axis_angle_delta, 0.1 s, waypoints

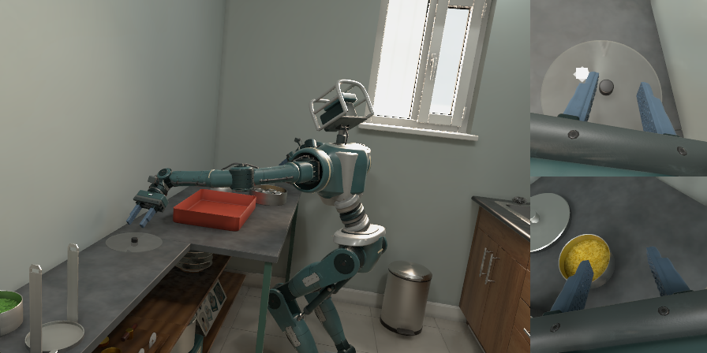R 493 -336 156, 76 -12 -64, -15 -99 2, 64. L 401 764 65, -16 77 -62, 98 20 -1, 46. Base. Camera -712 1674 545, 54 -82 -20, -82 -57 10

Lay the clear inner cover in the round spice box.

right position: 0.0 0.0 0.0
left position: 0.0 -0.1 -0.4; rotation: -0.22 -0.13 -0.97 0.2
base: 0.0 0.0 0.0
